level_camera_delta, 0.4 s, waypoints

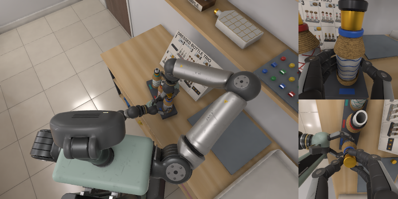R 91 919 468, -1 100 1, 81 0 59, 26, tips 0 -18 144, 23 8 143, 0 25 147, -23 10 144. L 90 1051 467, 91 26 34, 34 1 -94, 52, tips 0 35 144, 23 -33 146, 0 -34 147, -23 -33 146. Base. Camera 1155, -2 90 43, 100 3 0

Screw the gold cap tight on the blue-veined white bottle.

R500500500500531500485t500517493i500499500m500480494r500498499 L499500500500500500485t500479495i500512498m500514497r500512498 B500500500
